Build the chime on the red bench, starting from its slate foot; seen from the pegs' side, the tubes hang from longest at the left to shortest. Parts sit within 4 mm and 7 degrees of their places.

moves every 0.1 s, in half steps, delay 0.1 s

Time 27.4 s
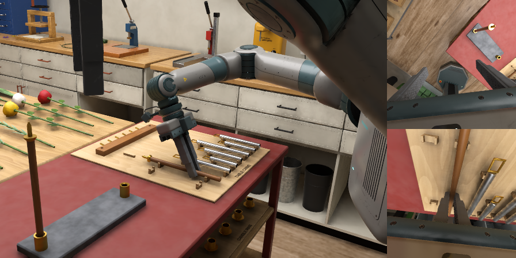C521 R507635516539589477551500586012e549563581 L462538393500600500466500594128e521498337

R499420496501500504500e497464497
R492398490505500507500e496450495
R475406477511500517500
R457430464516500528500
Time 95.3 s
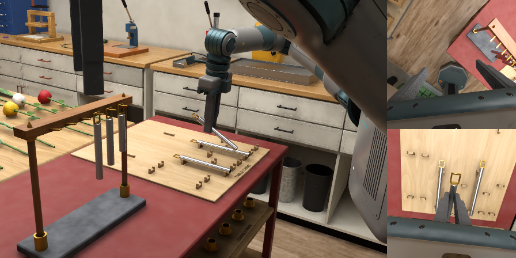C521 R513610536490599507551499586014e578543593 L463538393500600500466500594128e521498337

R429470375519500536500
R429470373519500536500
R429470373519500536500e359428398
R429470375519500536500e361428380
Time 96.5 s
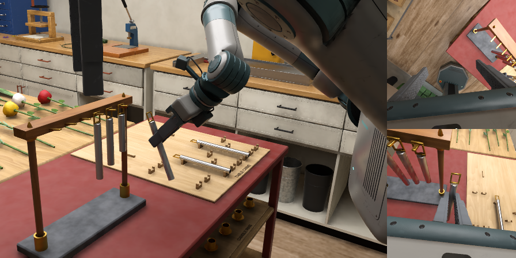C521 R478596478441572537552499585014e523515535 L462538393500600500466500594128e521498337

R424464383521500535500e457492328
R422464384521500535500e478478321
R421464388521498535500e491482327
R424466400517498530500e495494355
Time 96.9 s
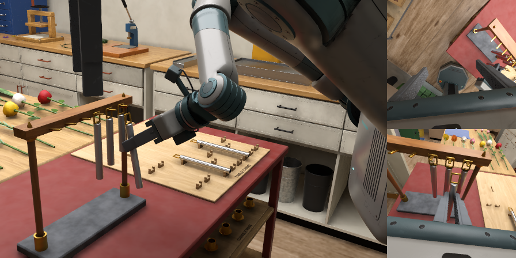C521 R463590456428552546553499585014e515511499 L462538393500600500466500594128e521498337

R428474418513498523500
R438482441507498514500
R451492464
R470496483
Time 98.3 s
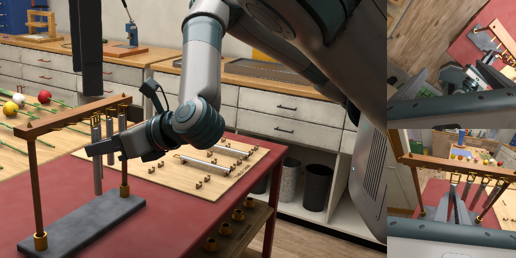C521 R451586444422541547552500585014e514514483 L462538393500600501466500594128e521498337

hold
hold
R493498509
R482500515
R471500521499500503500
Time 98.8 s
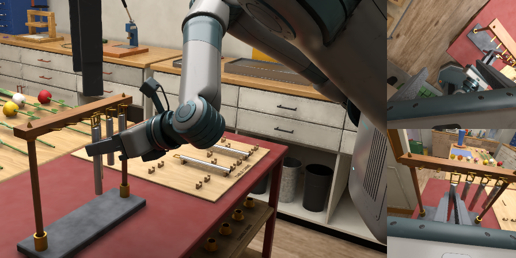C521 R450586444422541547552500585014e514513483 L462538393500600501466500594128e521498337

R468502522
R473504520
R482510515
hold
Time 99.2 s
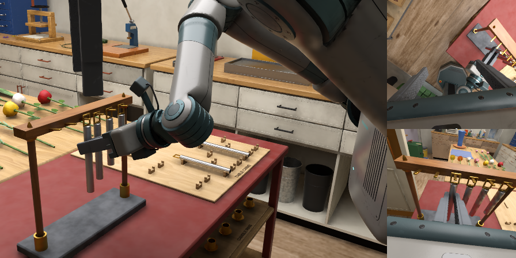C521 R445587447422541547552500585014e513515486 L462538393500600501466500594128e521498337

hold
hold
hold
R501498502500500500514
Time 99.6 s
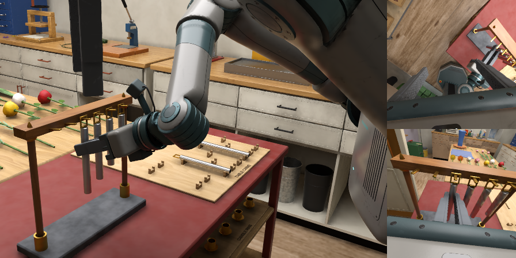C521 R444588448422540547552500585014e513516487 L462538393500600501466500594128e521498337

hold
hold
hold
R506498500
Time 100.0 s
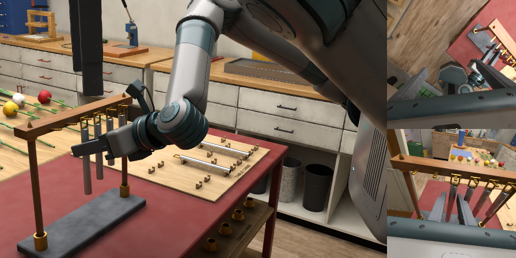C521 R444588448422541547552500585028e513516486 L462538393500600501466500594128e521498337

R521498493
R542498481
R571502472499500496500
R595508474495500491500
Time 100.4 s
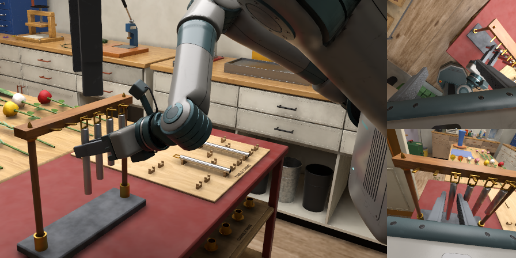C521 R446588447422540547552500586028e513515485 L462538393500600501466500594128e521498337

R600518511489500481500
R594528553481502471510
R583534589476502462500
R576538604474500458500
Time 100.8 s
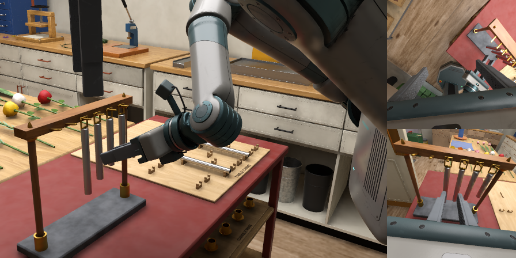C521 R461591446425549545551500586039e514513489 L463538392500600501466499594128e521498337

R569540609474500456500
R566540608473500454500
R562538607473500454500
R558538609474500456500e552532673
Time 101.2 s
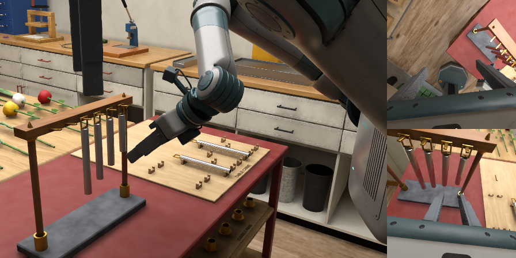C521 R473598465442574534551500586038e518515523 L462538393500600501466500594128e521498337

R555536610474500456500
R553536611474500456500
R550534610474500456500
R548534610474500456500
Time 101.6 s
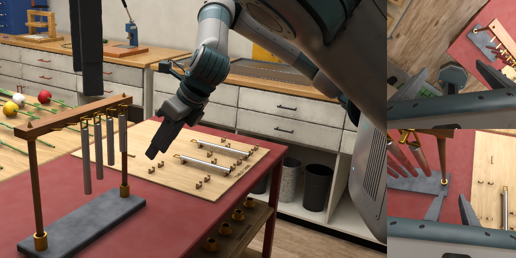C521 R482605483463590522551500586038e529522551 L462538393500600501466500594128e521498337

R546532609474500456500
R544532610476500456500e580558609
R542530610476500456500
R540528611476500458500
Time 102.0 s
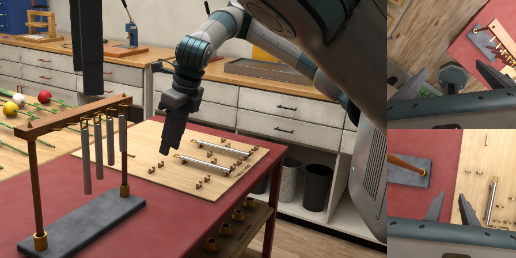C521 R489610502487599508551500586038e542532570 L463538393500600500466500594128e521498337

R538528612474500458500
R536528612474500458500
R536526612476500458500e542548540
R534526607476500458500e527542527
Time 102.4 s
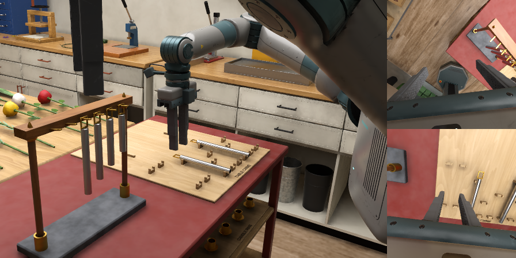C521 R494615518508600495551500586038e551539579 L463538393500600500466500594128e521498337

R535534592480500463500e518540519
R535542573483500470500e509540514
R531548544491498480500e503532508
R525542521
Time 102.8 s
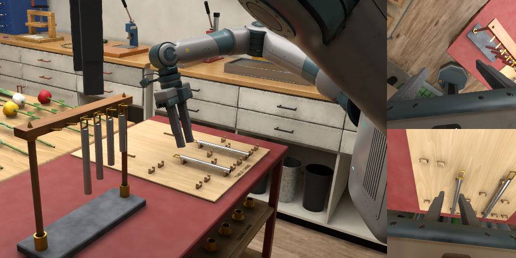C521 R500621535531593482551500586038e556548584 L462538393500600500466500594128e521498337

R516528503499500496500
hold
hold
hold
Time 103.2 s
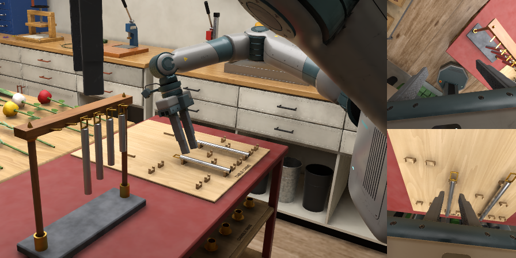C521 R502626537534592480551500586038e556549585 L463538393500600500466500594128e521498337

hold
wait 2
R501496496
R500496494
hold
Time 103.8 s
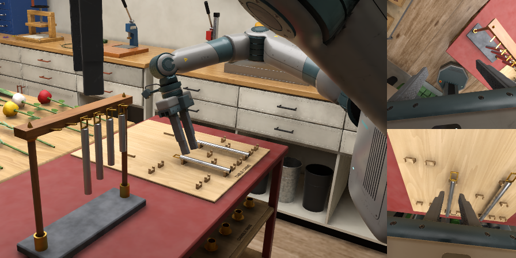C521 R502626537534592480551500586038e556549585 L463538393500600500466500594128e521498337

hold
hold
R507508495
R512522493
R518536491
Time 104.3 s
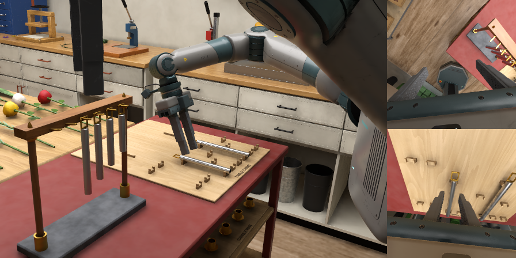C521 R503627536534592480551500586038e556550585 L463538393500600500466500594128e521498337

R519544489
R519540489
R516532490
R511518494
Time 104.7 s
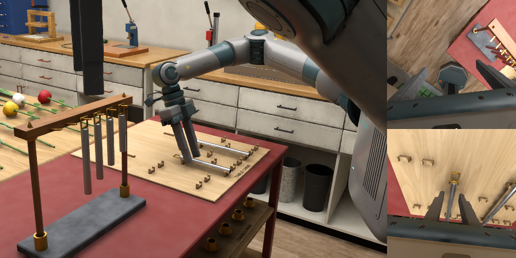C521 R505633535534592480551500586038e557552585 L463538393500600500466500594128e521498337

hold
hold
R501498497500500500462
hold
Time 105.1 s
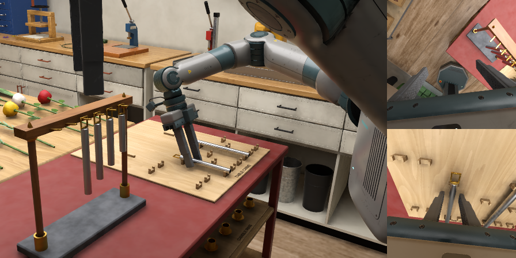C521 R506636534534592480551500586038e557554586 L463538393500600500466500594128e521498337

hold
hold
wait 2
R502476499
R501452497
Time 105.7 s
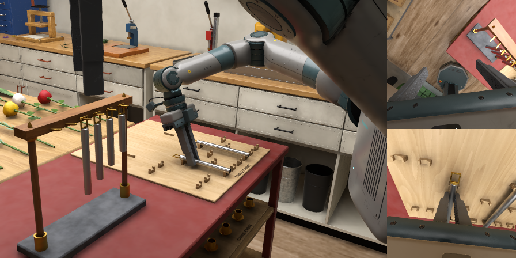C521 R506636534534592480551500586014e557553586 L462538393500600500466500594128e521498337

R500418489501500504500e503464497
R499396475505498507500e502454495
R490400444511500519500e493446488
R484418414518500527500e479442478
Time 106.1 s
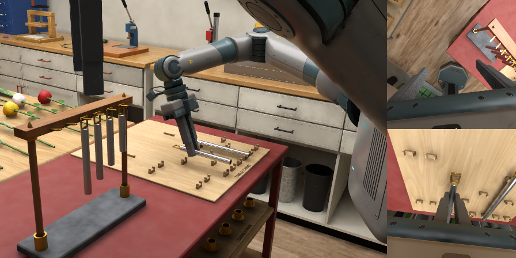C521 R505623532531593482551500586014e558547586 L463538393500600500466500594128e521498337

R478440391522500537500e462442465
R474450380525500540500e447440453
R470456377524500542500e435436438
R467456378524500544500e429430428
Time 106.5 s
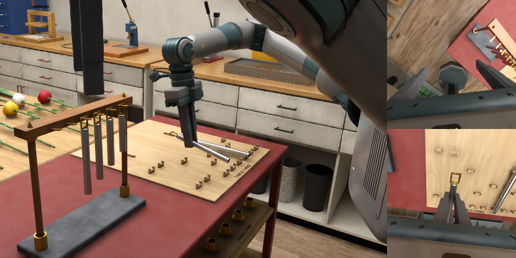C521 R501613515511599495551499586014e551537579 L462538393500600500466500594128e521498337

R465458379524500544500e422428413
R461458380524500544500e416428396
R457458381524500544500e415428382
R454458383524500544500e414432367
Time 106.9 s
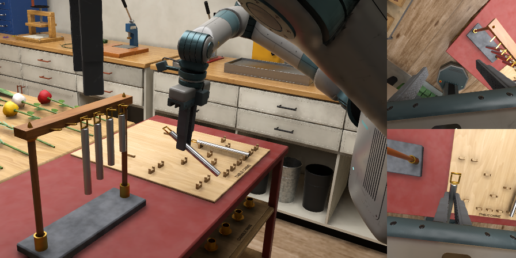C521 R495606496487599510551499586014e538524563 L463538393500600500466500594128e521498337

R450458384524500544500e419434357
R447458387524500544500e425438344
R443458389524500544500e434446335
R440460392524500544500e443456329
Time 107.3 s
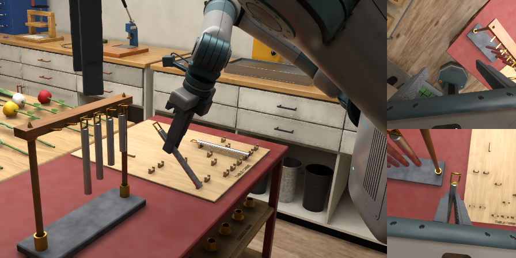C521 R486600477463590523552499586014e525513537 L462538393500600500466500594128e521498337

R432460395524500544500e452466326
R429462398526500544500
R422462401526500544500
R416464403527498546500
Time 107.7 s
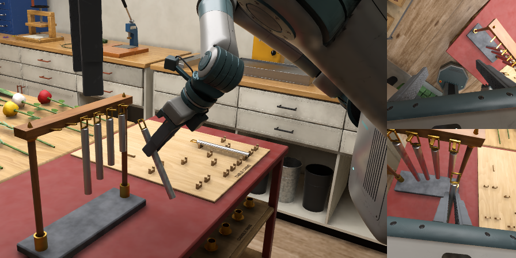C521 R476594462445576534552499585014e520508516 L462538393500600500466500594128e521498337

R407466408527498546500
R402468412524498544500
R402472423522500537500
R407478436517500530500
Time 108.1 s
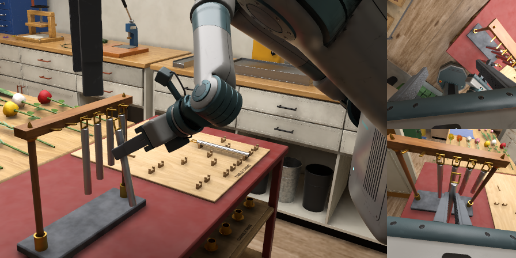C521 R459589444428552545553499585014e516510484 L462538393500600501466500594128e521498337

R424486453511498519500
R445492471
R467496486
hold
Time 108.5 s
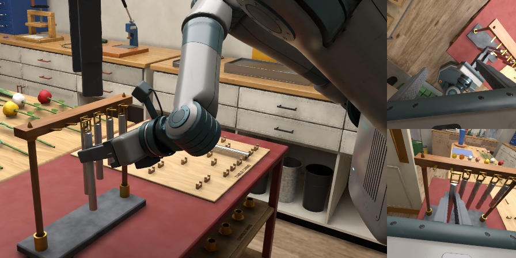C521 R447587436423541548553499585014e515514474 L462538393500600501466500594128e521498337

hold
hold
hold
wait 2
R504498505
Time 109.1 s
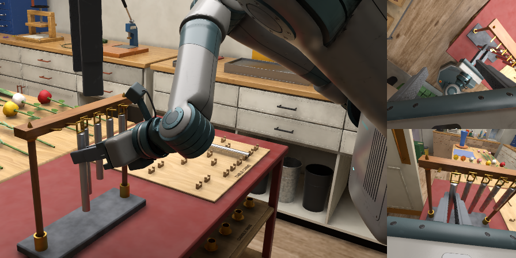C521 R446587435422541548552499585014e515515474 L462538393500600501466500594128e521498337

R505498507
hold
hold
hold
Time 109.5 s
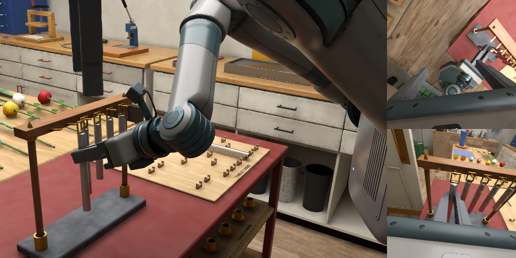C521 R446587436422541548552499585014e515515475 L462538393500600501466500594128e521498337

R493498509
R482498515499502503500
R471498521
R470500522
R474506518
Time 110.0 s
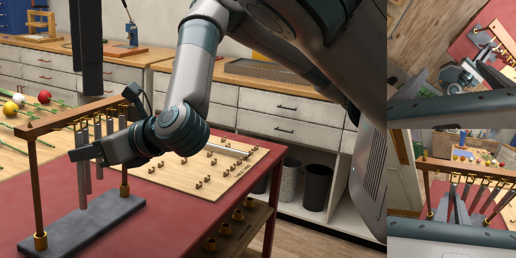C521 R443587437422540548553500585014e514515476 L462538393500600501466500594128e521498337

R481510513
hold
R498504505
hold
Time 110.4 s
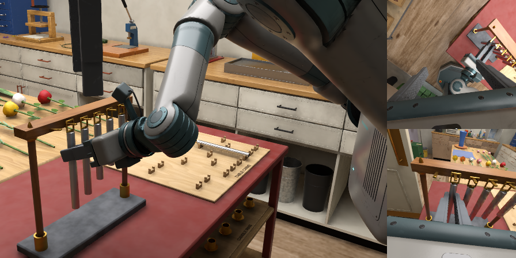C521 R439588440422540548553500585014e513517477 L462538393500600501466500594128e521498337

hold
hold
R503498501500500500514
hold
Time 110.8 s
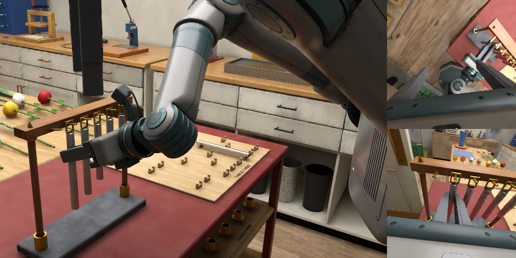C521 R439588440422540548553500585017e513517477 L462538393500600501466500594128e521498337

hold
hold
R506498500
R521498493
R542498481
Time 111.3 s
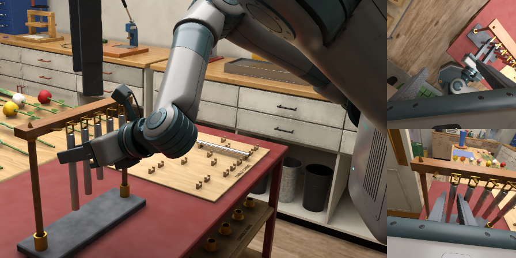C521 R440588439422540548553500585028e513517477 L462538393500600501466500594128e521498337

R572500474497500499500
R595506481495500493500
R602514523490500484500
R597522569484500474510
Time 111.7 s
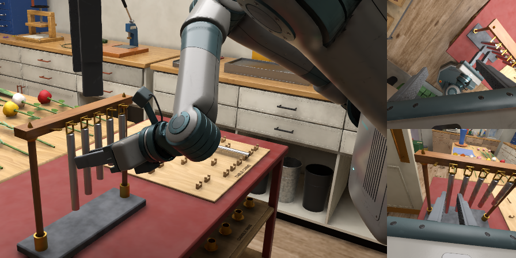C521 R453590436423544547552500585028e515514476 L463538392500600501466499594128e521498337

R587528607480500467500
R583532623479500465500
R578534627478500463500e517490670
R576534628478502463500
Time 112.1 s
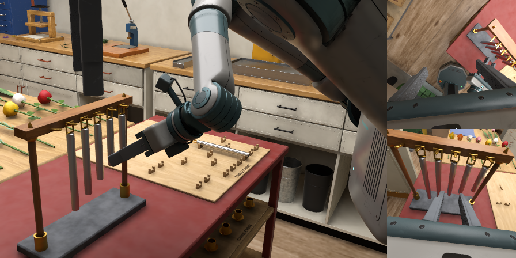C521 R466595454433562540552500586038e516511501 L462538393500600500466500594128e521498337

R574532629478502461500
R572532629476502462500
R569532632476500462500
R565532634476500464500e575534685
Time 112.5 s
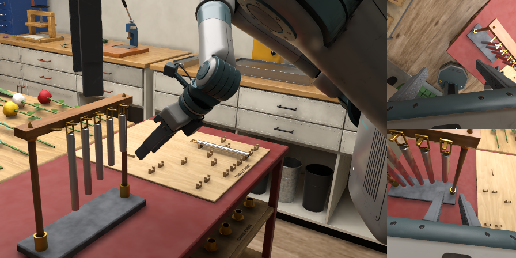C521 R476599472446577533552500586038e520511523 L462538393500600501466499594128e521498337

R563532633478500463500
R562530631478500463500
R559530630478500463500
R558528632478500463500
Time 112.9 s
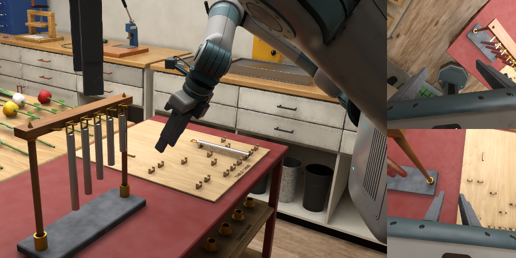C521 R487606497465592520552501586038e538520560 L463538393500600501466500594128e521498337

R556528633478500463500e611564626
R556526633478500463500e611562609
R554526632478500463500e605562592
R553524630478500463500e598564577
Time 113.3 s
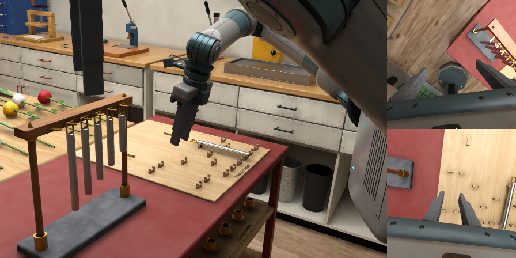C521 R495610517483598510551501586038e552528576 L463538393500600500466500594128e521498337

R551524630478500463500e586558561
R552524632481498464500
R550522633481498464500
R550522633481498464500
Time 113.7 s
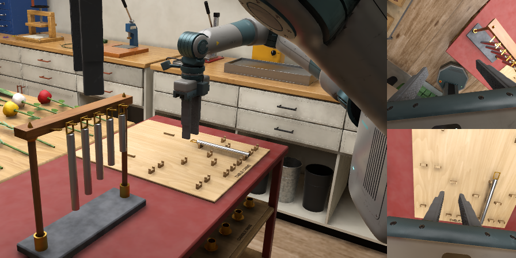C521 R503614538504600497551501586038e568538588 L463538393500600500466500594128e521498337

R547522632480500463500
R547522630481500464500e517528511
R544530612482500468500
R543540589487500475500
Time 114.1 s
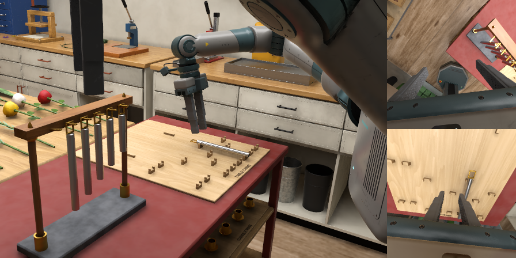C521 R510618560524596485551501586038e576546593 L463538393500600500466500594128e521498337

R537544555494498483500
R528540526498498490500
R517526507
hold
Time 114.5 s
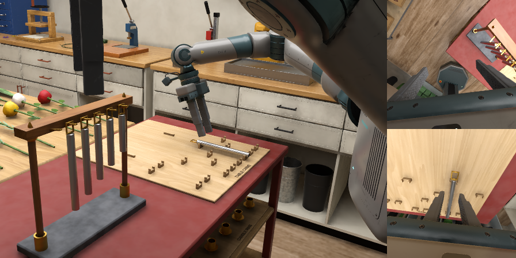C521 R516626570533592480551500586038e577550594 L463538393500600500466500594128e521498337

hold
R502500499500500500500
R502498499
hold
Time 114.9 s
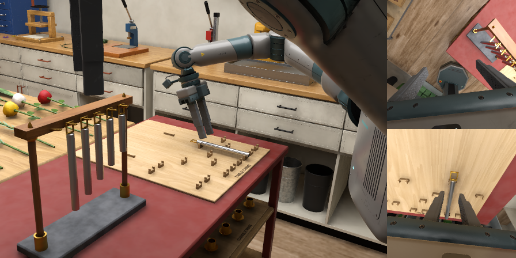C521 R516626570534592480551500586038e577550594 L463538393500600500466500594128e521498337

R505504496
R507514491
R513528489
R516540486
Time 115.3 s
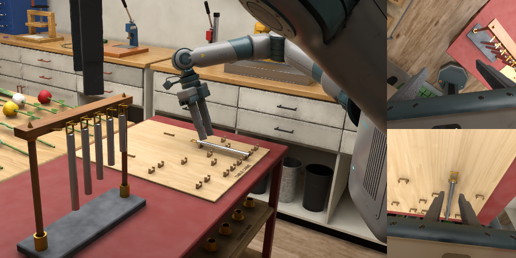C521 R517629569534592480551500586038e578551594 L463538393500600500466500594128e521498337

R517542488
R515536488
R512524491
R508512493
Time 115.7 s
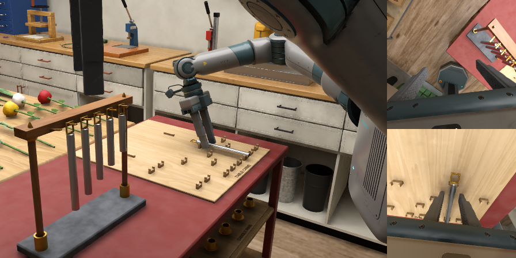C521 R519635568534592480550500586038e578553595 L463538393500600500466500594128e521498337

hold
hold
R501498497500500500462
hold
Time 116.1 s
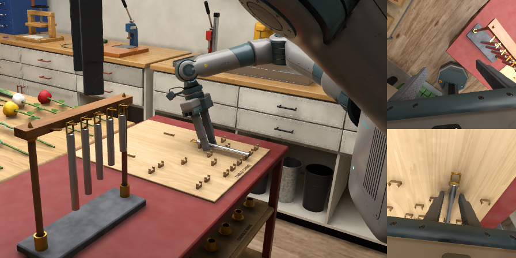C521 R520636567534592480551500586038e579554595 L463538393500600500466500594128e521498337

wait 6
R502496495
hold
hold
hold
R501476496
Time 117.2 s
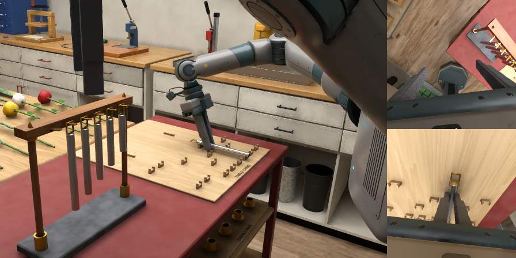C521 R520636567534592480551500586014e579554595 L463538393500600500466500594128e521498337

R500454494e497482497
R497422486501500504500e501474497
R493402475505500507500e503466497
R481404447509500514500
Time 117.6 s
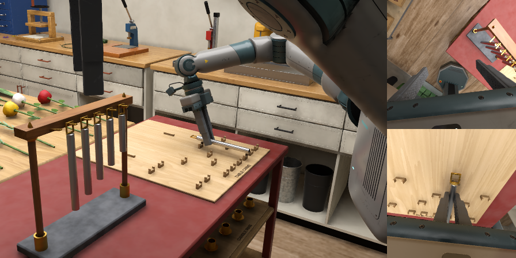C521 R519628566533592480551500586014e580550595 L462538393500600500466500594128e521498337

R470420415514500521500
R459442392516500528500
R452456377518500532500e458458479
R450464373519500534500e447452472
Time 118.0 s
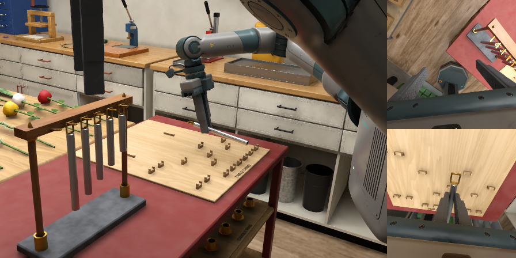C521 R514616553521597488551499586014e577544593 L463538393500600500466500594128e521498337

R449466372519500534500e437446465
R449468372519500534500e428442458
R447466370517500534500e417440447
R447466370517500536500e409438435
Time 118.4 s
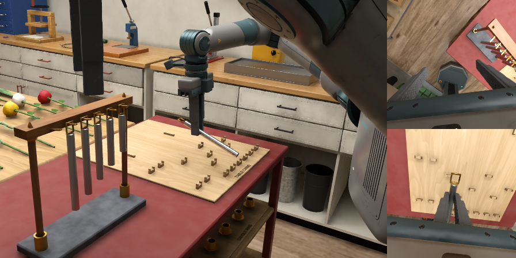C521 R506611535505600499551499586014e569537589 L462538393500600500466500594128e521498337

R447466370519500536500e402434423
R447466370519500536500e397432409
R445466371519500534500e394432394
R443466372519500534500e393434381
